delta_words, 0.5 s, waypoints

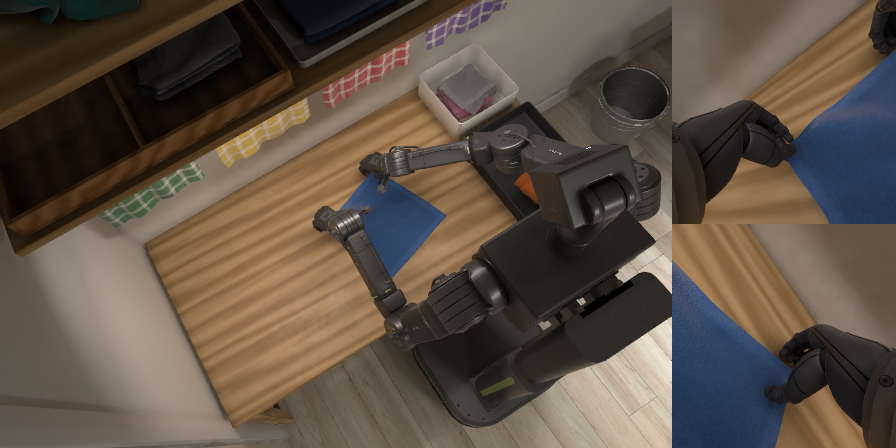R -31 1474 731, 2 100 -1, -78 2 63, 44, tips 12 11 104, 18 67 105, 3 68 105, -11 68 102, -23 69 92. L -152 1430 562, 1 100 -2, 72 -2 -70, 2, tips 14 -34 103, 18 -50 105, 4 -49 105, -11 -44 102, -23 -45 92. Base. Camera 2288, -9 93 36, 100 10 0

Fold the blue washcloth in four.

R down 1 close 22t501518497i500489499m500491499r500490500l500491500 L right 0 close 2t500490496i499508497m499502499r500500500l500500500
